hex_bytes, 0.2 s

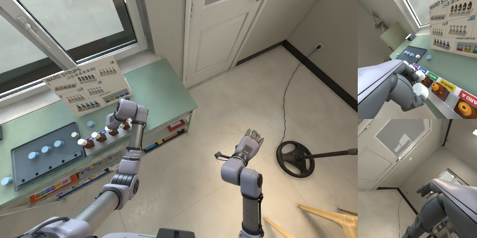R 327 671 143, 42 85 33, 49 -52 70, 96, tips 15 -12 123, 26 105 124, 5 106 125, -16 106 122, -40 102 103. L -335 732 259, 0 100 0, 99 0 15, 26, tips 15 -26 124, 22 -67 125, 5 -67 125, -12 -42 56, -28 -40 51. Base. Camera 916, 0 93 36, 100 0 0

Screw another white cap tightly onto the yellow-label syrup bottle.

800800800800800800000800800800800800800800800800800800800800800800800800800800800800E1A8008008008008008008008008008008008008008008007F0815802
